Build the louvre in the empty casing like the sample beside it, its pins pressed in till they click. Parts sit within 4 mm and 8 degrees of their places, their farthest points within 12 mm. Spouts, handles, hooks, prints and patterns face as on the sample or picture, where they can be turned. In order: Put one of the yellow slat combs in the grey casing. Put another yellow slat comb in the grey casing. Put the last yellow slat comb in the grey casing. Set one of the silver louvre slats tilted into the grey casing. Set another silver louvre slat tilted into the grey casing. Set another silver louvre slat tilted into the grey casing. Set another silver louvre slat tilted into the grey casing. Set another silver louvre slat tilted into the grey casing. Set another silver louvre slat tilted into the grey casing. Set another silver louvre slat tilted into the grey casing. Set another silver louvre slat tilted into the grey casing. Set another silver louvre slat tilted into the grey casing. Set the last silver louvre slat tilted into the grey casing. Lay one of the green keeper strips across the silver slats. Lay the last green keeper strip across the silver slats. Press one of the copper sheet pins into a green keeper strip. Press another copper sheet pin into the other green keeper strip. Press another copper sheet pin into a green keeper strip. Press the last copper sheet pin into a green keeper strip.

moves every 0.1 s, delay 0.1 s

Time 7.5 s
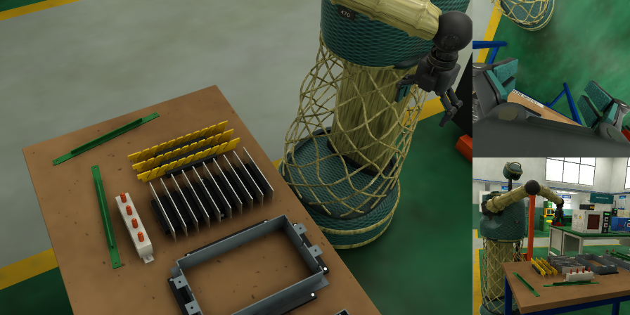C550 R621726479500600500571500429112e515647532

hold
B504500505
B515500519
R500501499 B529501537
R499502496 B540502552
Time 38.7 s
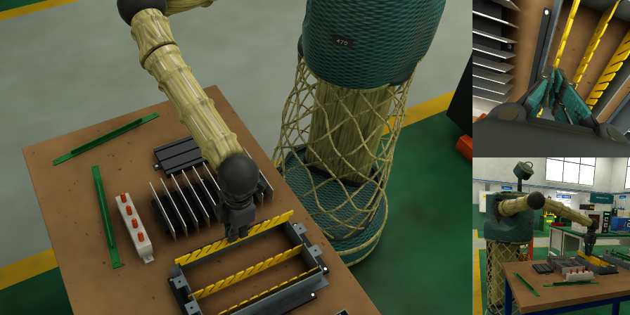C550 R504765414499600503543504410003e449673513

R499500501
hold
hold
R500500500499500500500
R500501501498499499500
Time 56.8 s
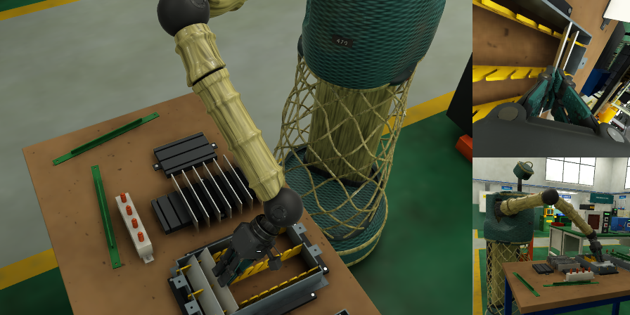C550 R496776391442577471431436467002e475664493

R497503499
hold
hold
R501500500500500500510
R500500500500500500503
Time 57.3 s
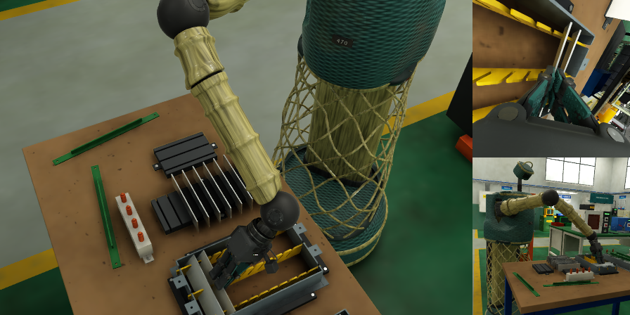C550 R494777391442576471431436467002e475666492

R501499501
R505493503
R509486507500500499500
R509479518501500496500
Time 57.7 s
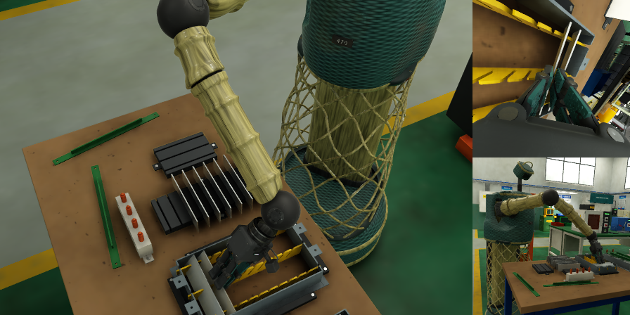C550 R495776391443577471431436467008e475665493

R504477530503500493503
R492484540506500490500
R481493544507500487504
R475498545507500485500
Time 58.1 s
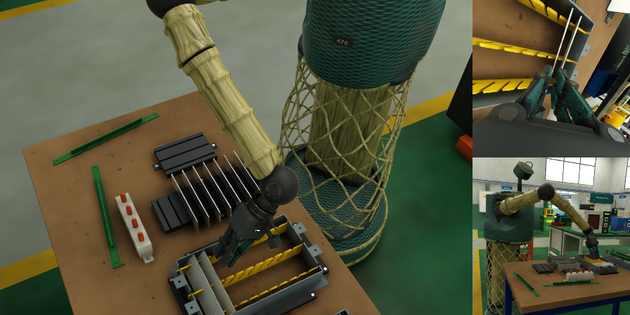C550 R496768403450583474425444465011e466657502

R473500546508500485500e452505548
R473501546508500485500
R473502546508501485504
R473501546509501485500
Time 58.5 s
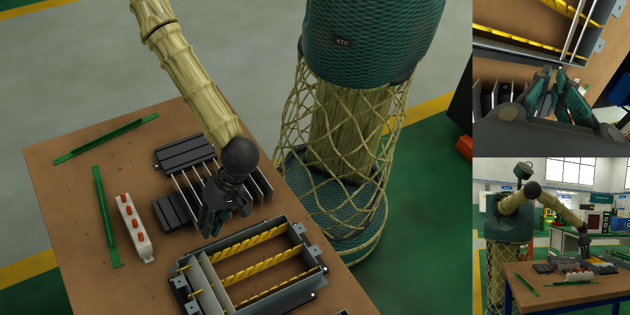C550 R485768423469594483415465460012e446657522

R474501546509500485500
R475502542507500486500
R478505538507500487500
R484507528506500491500
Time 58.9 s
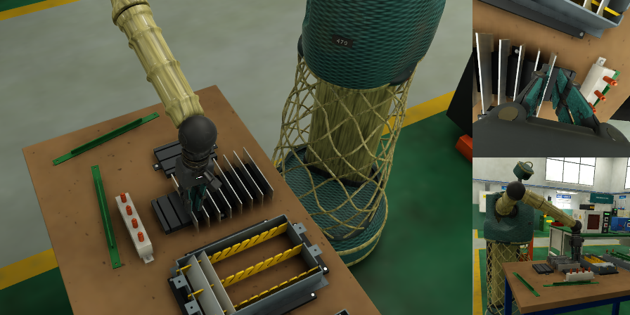C550 R474768442490599493410488457016e431661544

R491508516503500495500
R497506506502500498500
R499502502
hold
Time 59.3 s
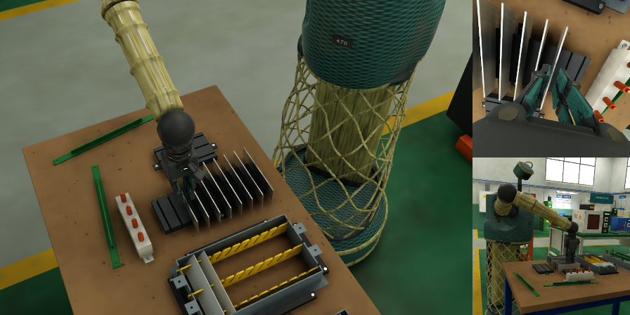C550 R469771450500600498410499457016e427665553

hold
R501506500
R501511500
R500513500
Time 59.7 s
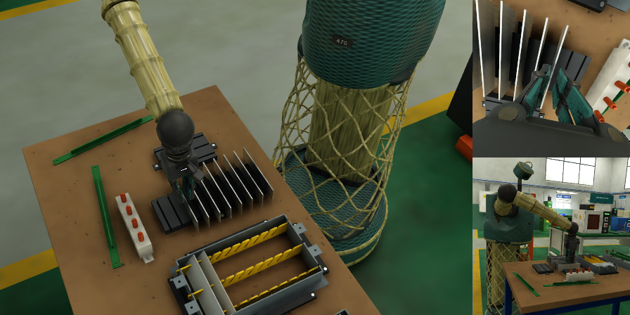C550 R469772450500600499410499457016e427665552

R500510500
R501506501
hold
hold
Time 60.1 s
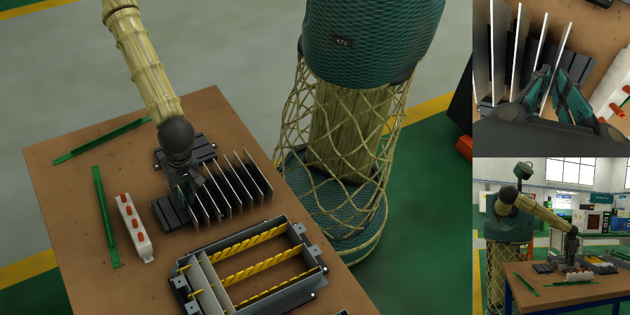C550 R469776450500600499410499457016e427667551

R500500500500500500484
hold
hold
R501499500
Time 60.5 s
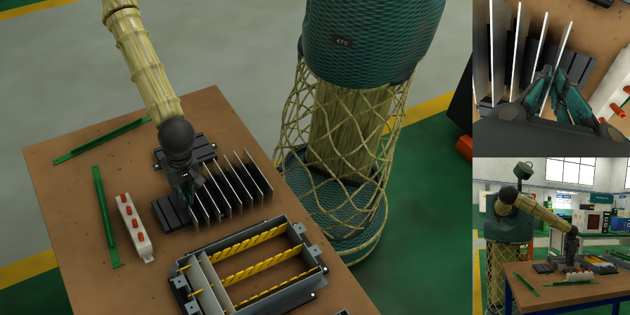C550 R469777450500600499410499457002e427667551

R501498500
R501493499
R500487499e498497506
R500478500
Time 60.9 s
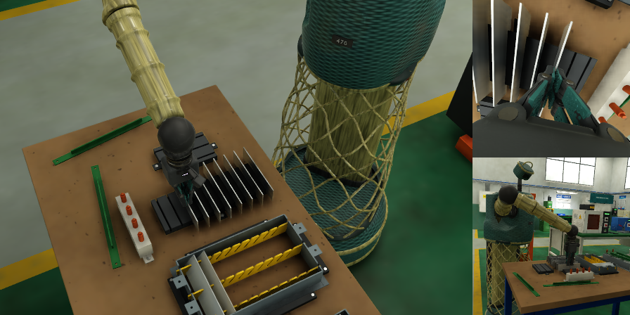C550 R469775450500600499410499457002e427667551

R502471498
R511470487498500504500
R522475474496500509500
R529486465495500513500
